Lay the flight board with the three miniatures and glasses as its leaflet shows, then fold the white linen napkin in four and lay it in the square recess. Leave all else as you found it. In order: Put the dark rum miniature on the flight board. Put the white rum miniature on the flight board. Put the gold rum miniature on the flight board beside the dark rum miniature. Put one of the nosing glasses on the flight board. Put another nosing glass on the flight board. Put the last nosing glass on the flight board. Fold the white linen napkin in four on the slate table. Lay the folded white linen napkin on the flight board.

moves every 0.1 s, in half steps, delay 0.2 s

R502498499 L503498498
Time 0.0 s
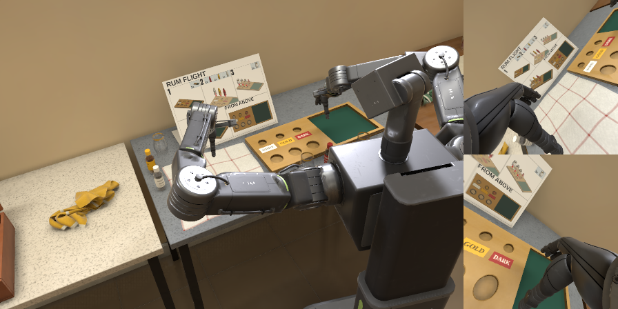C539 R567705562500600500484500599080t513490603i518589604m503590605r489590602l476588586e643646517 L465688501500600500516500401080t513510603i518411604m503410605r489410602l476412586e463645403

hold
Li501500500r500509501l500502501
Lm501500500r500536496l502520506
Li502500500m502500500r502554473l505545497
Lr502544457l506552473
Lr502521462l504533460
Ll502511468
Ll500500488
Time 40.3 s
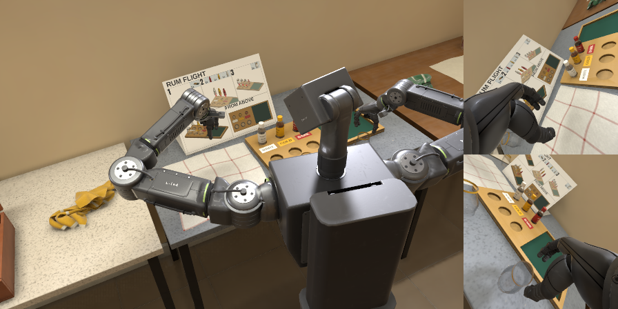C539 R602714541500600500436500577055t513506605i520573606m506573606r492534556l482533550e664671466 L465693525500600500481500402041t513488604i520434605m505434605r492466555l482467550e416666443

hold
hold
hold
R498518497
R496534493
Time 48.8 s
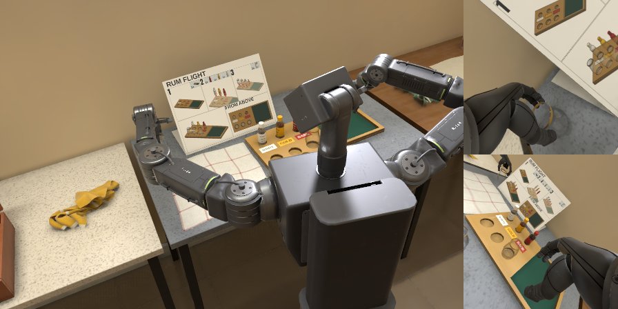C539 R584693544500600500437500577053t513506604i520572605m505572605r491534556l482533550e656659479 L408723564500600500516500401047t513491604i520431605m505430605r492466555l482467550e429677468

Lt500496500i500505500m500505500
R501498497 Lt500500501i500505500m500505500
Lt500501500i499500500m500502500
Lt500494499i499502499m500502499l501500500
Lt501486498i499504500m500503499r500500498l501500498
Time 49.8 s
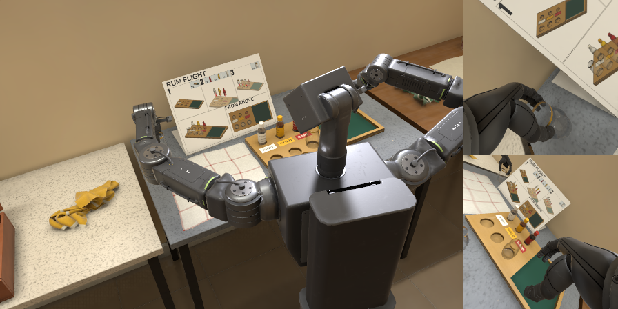C539 R584693544500600500437500577053t513506604i520572605m505572605r491534556l482533550e656659479 L408721564500600500516500401037t513486604i520436605m505436605r492466553l482467548e429677468

L564458414500506500500t501486498r500500498l500500498e445480405
L576476400500508500500t501485497i499508499m500507498r500500498e448488394
L591490398499510498500t501484497r500500498l500500498e459492406
L603498406499512498500r500500498l500499498
L614498422498512497500r500499498
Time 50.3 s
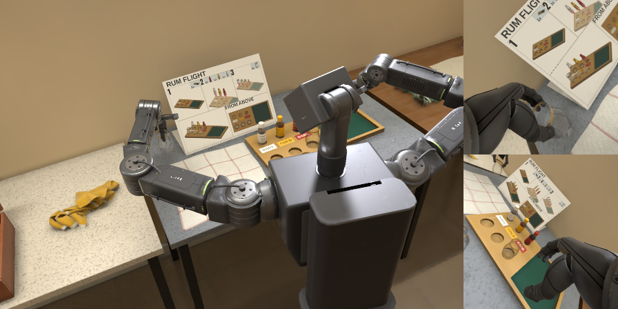C539 R584692544500600500436500577053t513506604i520572605m505572605r491534556l482533550e656659479 L418711550499600501512501401036t513486604i520437606m505437605r492466550l482467545e420672453

L622496436498512497500
L630496450499512498500
L635496461499512498500
L638496466497512499500
L639496468497512499500t500485497r500499499l500499500e512488537
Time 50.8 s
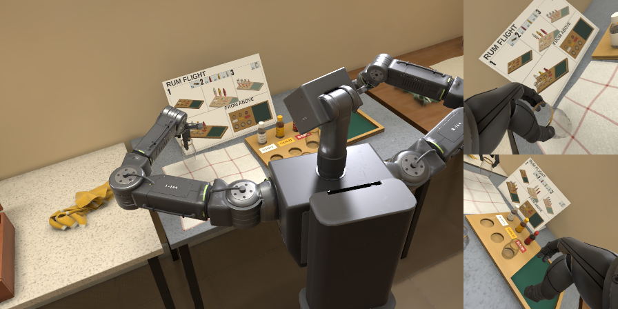C539 R584692544500600500437500577053t513506604i520572605m505572605r491534556l482533550e656659479 L443711535499600501504501400036t513486604i520437606m505437605r492466548l482466543e415672441

Re498496501 L636496467499514498500
L636496467499514498500
L637496469499514498500
L637496473499512498500
L636496488499512498500
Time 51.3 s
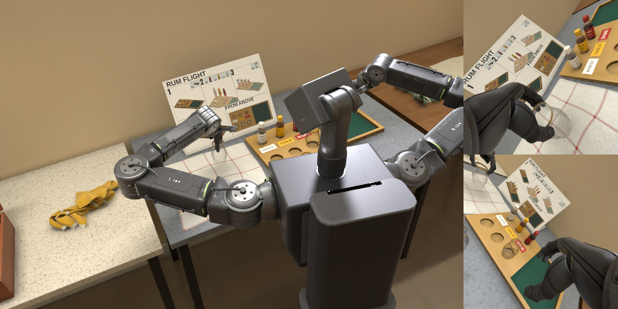C539 R584692544500600500437500577053t513506604i520572605m505572605r491534556l482533550e656659479 L471710528499600500495500400036t512486604i520437606m505437605r492465547l482465543e417669448

L635496502499512498500e559478598
L634496519499512498500e573460601
L629496536500510500500e586450600
L625498548502510499500e592464595
L615502551502508499500e594484586
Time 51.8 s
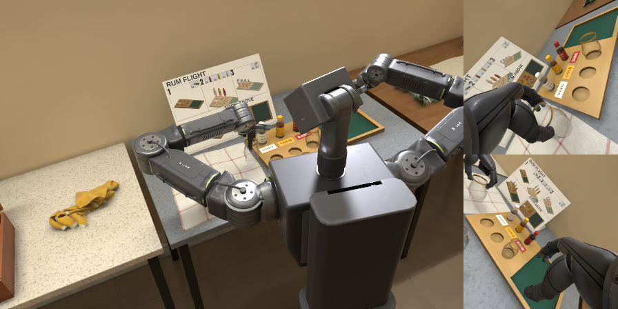C539 R584693544500600500437500577053t513506604i520572605m505572605r491534556l482533550e656659479 L500710527500600499486499401036t512486604i520437606m505437605r492465547l482465543e428665466

L587520542502506499500e575504565
L555534526502504499500
L525532511
hold
hold
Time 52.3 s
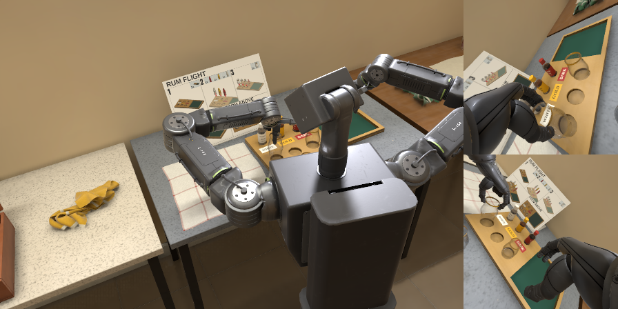C539 R584693544500600500437500577053t513506604i520572605m505572605r491534556l482533550e656659479 L520714536499600500482500402036t512486604i520437606m505437605r492465547l482465543e446662483

hold
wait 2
L497498499
hold
L497498499
hold
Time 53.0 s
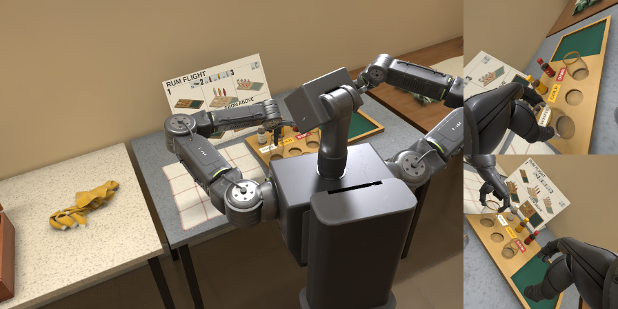C539 R584693544500600500437500577053t513506604i520572605m505572605r491534556l482533550e656659479 L521715536500600500481500402036t512486604i520437606m505437605r492465547l482465543e447663484

hold
L496510500
L496520500
L496530500
L497532499
L499522498
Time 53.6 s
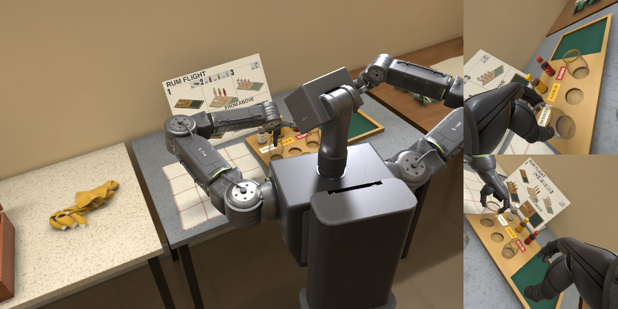C539 R584693544500600500437500577053t513506604i520572605m505572605r491534556l482533550e656659479 L520717537500600500482500402036t512486604i520437606m505437605r492465547l482465543e446664484

L499510498
Lt502485497i500508498r499499500
hold
hold
L499500498t501488498i499506499m500505499
Lt500496500i499502500m500502500
